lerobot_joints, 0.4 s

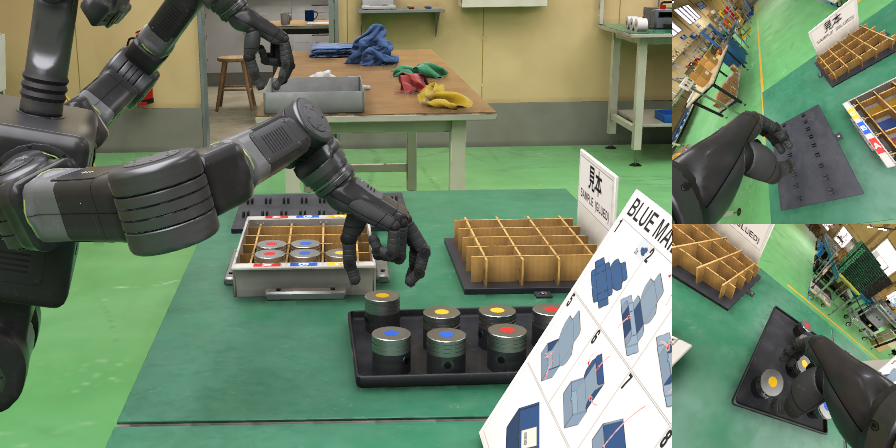R joints 123 61 -99 121 -114 83 -104, 518 -264 72, 3 0 -100, 97 -26 3, 59, tips 15 10 124, 24 84 126, 6 84 126, -10 40 66, -21 39 59. L joints 131 69 -69 109 92 -103 39, 441 334 257, 0 0 -100, -100 1 0, 13, tips 15 -32 124, 23 -61 125, 6 -61 125, -10 -40 65, -21 -39 60. Torso joints 149. Base. Camera 233 -1532 486, 17 95 -26, 98 -18 -2
{"right_j1.pos": 123.3, "right_j2.pos": 61.3, "right_j3.pos": -98.8, "right_j4.pos": 121.2, "right_j5.pos": -113.9, "right_j6.pos": 82.6, "right_j7.pos": -103.9, "right_grip.pos": 61, "right_thumb_x.pos": 15.2, "right_thumb_y.pos": 10.1, "right_thumb_z.pos": 124.4, "right_index_x.pos": 24.1, "right_index_y.pos": 83.9, "right_index_z.pos": 125.8, "right_middle_x.pos": 6.0, "right_middle_y.pos": 83.7, "right_middle_z.pos": 125.6, "right_ring_x.pos": -9.7, "right_ring_y.pos": 39.9, "right_ring_z.pos": 65.9, "right_little_x.pos": -21.0, "right_little_y.pos": 39.0, "right_little_z.pos": 59.4, "left_j1.pos": 130.9, "left_j2.pos": 69.3, "left_j3.pos": -69.1, "left_j4.pos": 109.3, "left_j5.pos": 91.8, "left_j6.pos": -102.8, "left_j7.pos": 39.3, "left_grip.pos": 14, "left_thumb_x.pos": 14.7, "left_thumb_y.pos": -32.4, "left_thumb_z.pos": 124.4, "left_index_x.pos": 23.3, "left_index_y.pos": -60.5, "left_index_z.pos": 125.1, "left_middle_x.pos": 6.2, "left_middle_y.pos": -61.1, "left_middle_z.pos": 125.3, "left_ring_x.pos": -9.6, "left_ring_y.pos": -40.2, "left_ring_z.pos": 65.5, "left_little_x.pos": -21.2, "left_little_y.pos": -39.0, "left_little_z.pos": 59.8, "t1.pos": 148.7, "forward.pos": 0.0, "left.pos": 0.0, "turn_left.pos": 0.0}

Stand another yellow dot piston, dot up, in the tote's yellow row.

{"right_j1.pos": 121.4, "right_j2.pos": 61.5, "right_j3.pos": -99.7, "right_j4.pos": 122.0, "right_j5.pos": -116.3, "right_j6.pos": 81.4, "right_j7.pos": -102.6, "right_grip.pos": 61, "right_thumb_x.pos": 15.3, "right_thumb_y.pos": 10.1, "right_thumb_z.pos": 124.4, "right_index_x.pos": 24.0, "right_index_y.pos": 83.5, "right_index_z.pos": 125.7, "right_middle_x.pos": 5.9, "right_middle_y.pos": 83.3, "right_middle_z.pos": 125.6, "right_ring_x.pos": -9.8, "right_ring_y.pos": 39.8, "right_ring_z.pos": 65.9, "right_little_x.pos": -21.0, "right_little_y.pos": 39.1, "right_little_z.pos": 58.6, "left_j1.pos": 130.9, "left_j2.pos": 69.3, "left_j3.pos": -69.1, "left_j4.pos": 109.3, "left_j5.pos": 91.8, "left_j6.pos": -102.7, "left_j7.pos": 39.3, "left_grip.pos": 14, "left_thumb_x.pos": 14.8, "left_thumb_y.pos": -33.1, "left_thumb_z.pos": 124.4, "left_index_x.pos": 23.2, "left_index_y.pos": -60.5, "left_index_z.pos": 125.0, "left_middle_x.pos": 6.2, "left_middle_y.pos": -61.2, "left_middle_z.pos": 125.4, "left_ring_x.pos": -9.6, "left_ring_y.pos": -40.3, "left_ring_z.pos": 66.4, "left_little_x.pos": -20.8, "left_little_y.pos": -38.7, "left_little_z.pos": 59.2, "t1.pos": 148.6, "forward.pos": 0.0, "left.pos": 0.0, "turn_left.pos": 0.0}
